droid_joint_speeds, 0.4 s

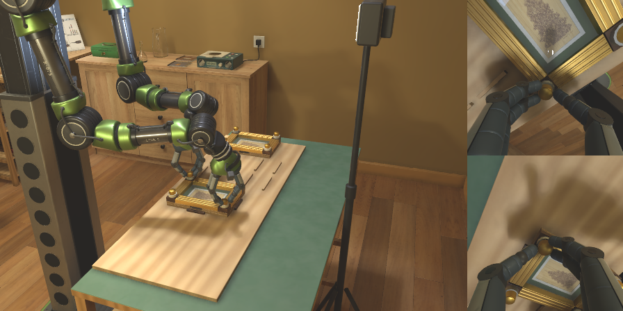R joints -10 7 90 15 -63 155, 548 -118 887, -5 -3 -100, -85 -53 6, 17, tips 0 -20 144, 12 13 146, -12 15 147. L joints -24 0 97 35 -111 73, 386 26 887, 4 4 -100, -77 -63 -6, 17, tips 0 20 144, 12 -13 146, -12 -13 146. Torso joints 741. Camera 888 -1212 1572, -25 87 -43, 96 27 -1

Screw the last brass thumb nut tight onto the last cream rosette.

[0.13, 0.16, -0.20, 0.71, -0.64, -1.57, 0.88, 0.000, 0.006, 0.000, 0.000, 0.000, 0.000, 0.000, 0.000, 0.000, 0.02, -0.27, 0.28, -0.02, 1.02, 1.43, 0.88, 0.000, -0.003, 0.000, 0.000, 0.000, 0.000, 0.000, 0.000, 0.000, 0.000]
